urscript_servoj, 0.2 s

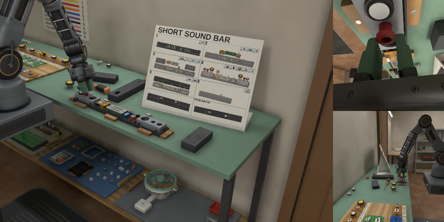R joints 0 24 133 -43 31 -52, 387 -64 69, 0 -35 -94, 100 1 0, 23. Torso joints 483. Base. Camera -519 -1153 695, 72 52 -46, 60 -80 4
servoj([-0.0032, 0.4120, 2.3176, -0.7479, 0.5351, -0.9092])
rq_move(194)
set_torso([0.483])
set_base([0.000, 0.000, 0.0000])

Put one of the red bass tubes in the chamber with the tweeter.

servoj([-0.0018, 0.4316, 2.3160, -0.7696, 0.5217, -0.8857])
rq_move(254)
set_base([0.000, 0.000, -0.0001])
